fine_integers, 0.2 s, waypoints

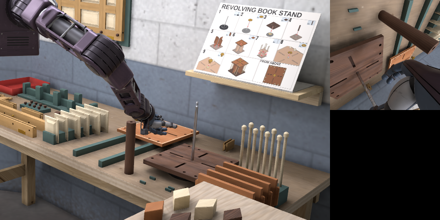R 495 -267 187, 95 -13 -29, -4 85 -52, 54, tips 13 6 105, 20 72 105, 5 73 105, -9 33 56, -17 33 50. Base. Camera -316 -1619 696, 49 83 -27, 87 -49 6
49489,-26669,18697,-4059,18523,-4909,5378,1272,618,10468,1985,7247,10535,500,7266,10514,-856,3331,5580,-1749,3252,4983,0,0,0

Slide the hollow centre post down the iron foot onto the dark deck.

49523,-25998,19336,-2477,19854,-4705,5418,1282,593,10467,1984,7227,10535,499,7220,10510,-870,3347,5529,-1784,3250,5006,-2,-1,0
